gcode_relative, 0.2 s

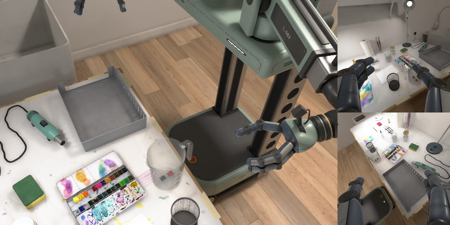R 525 -98 416, 31 61 -73, 83 -55 -11, 126, tips 0 -75 146, 12 74 147, -12 74 147. L 402 517 338, 89 -35 -28, -40 -90 -16, 85, tips 0 50 147, 12 -51 148, -12 -51 148. Camera 758 783 902, -32 -59 -74, -88 48 0

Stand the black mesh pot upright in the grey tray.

T2 G91 G1 X12.2 Y0.4 Z-43.0 A-0.3 B4.8 C2.4 S102.0
T2 M100 (thumb) 0.0 5.0 -0.6
T2 M100 (index) 0.0 -4.5 -0.5
T2 M100 (middle) 0.0 -4.5 -0.5
